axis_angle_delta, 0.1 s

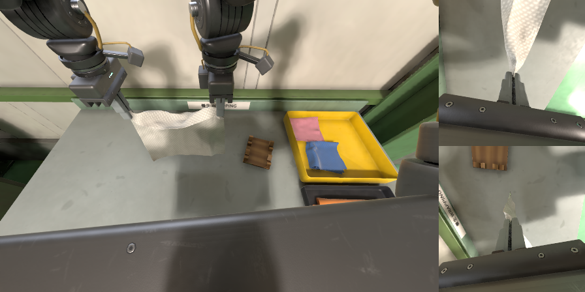R 405 -34 324, 0 0 -100, -100 7 0, 2. L 416 211 324, 0 0 -100, -100 8 0, 2. Base. Head -5 58. Camera 119 -6 604, 53 -5 -85, -9 -100 0

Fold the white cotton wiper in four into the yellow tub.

right position: 0.0 0.0 0.0; gripper: 0.0
left position: 0.0 0.0 0.0; rotation: -0.02 0.05 1.00 0.1; gripper: 0.0
head: -0.1 0.0
